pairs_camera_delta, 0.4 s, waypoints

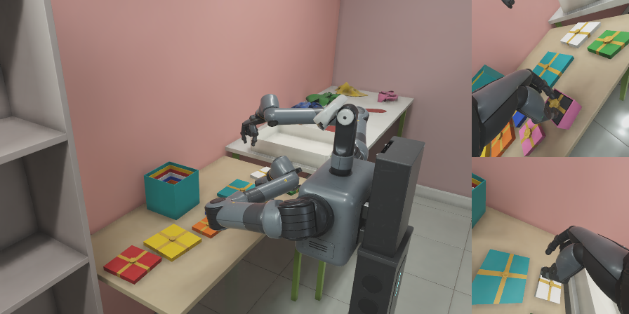R 62 -70 1847, -1 91 41, -59 -34 73, 15, tips 17 24 123, 25 68 124, 6 44 74, -13 40 66. L 130 174 1725, 0 91 42, 57 34 -75, 8, tips 16 -29 124, 25 -64 126, 6 -44 70, -13 -41 62. Base. Camera 1698, 1 -91 -42

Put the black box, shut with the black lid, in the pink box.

R: position x=+0 y=+0 z=+0 rotation rx=+0.1 ry=-0.5 rz=-0.1 grip=+1 thumb thumb_x=+0 thumb_y=+0 thumb_z=+0 index index_x=+0 index_y=+0 index_z=+0 middle middle_x=+0 middle_y=+0 middle_z=+0 ring ring_x=+0 ring_y=+0 ring_z=+0 | L: position x=+0 y=+8 z=+4 rotation rx=+0.1 ry=+0.3 rz=+0.4 grip=-8 thumb thumb_x=+1 thumb_y=-6 thumb_z=-1 index index_x=+0 index_y=+5 index_z=-1 middle middle_x=+0 middle_y=+0 middle_z=+1 ring ring_x=+0 ring_y=+0 ring_z=+1 | base forward=+0 left=+0 turn_left=+0.0
